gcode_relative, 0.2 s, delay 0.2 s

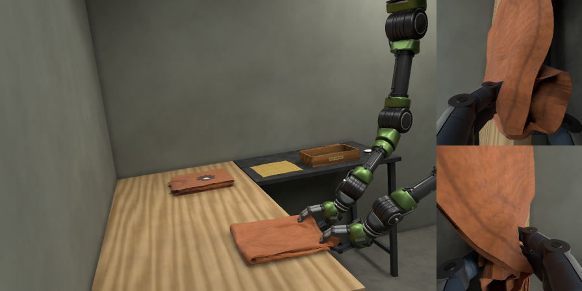R 570 -25 13, 97 -5 -24, 24 7 97, 2, tips 0 -13 146, 12 7 148, -12 5 148. L 523 162 12, 94 -25 -23, -25 -6 -97, 1, tips 0 12 146, 12 -5 147, -12 -8 148. Base. Camera 754 1406 646, 8 -98 -20, -99 -5 -12

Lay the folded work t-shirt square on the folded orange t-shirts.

T1 G91 G1 X-0.8 Y0.1 Z11.9 A0.0 B0.6 C0.0 S0.0
T2 G91 G1 X-0.1 Y-0.2 Z13.1 A-0.3 B0.3 C-0.1 S0.0
